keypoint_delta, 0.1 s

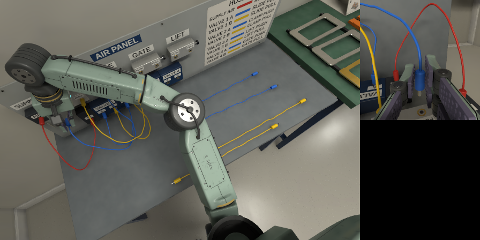R -416 508 253, -27 96 -12, -85 -30 -43, 13. Base. Camera 753, -7 89 44, 100 8 0

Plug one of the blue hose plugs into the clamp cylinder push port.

R484510520486497496508504507 B500500500
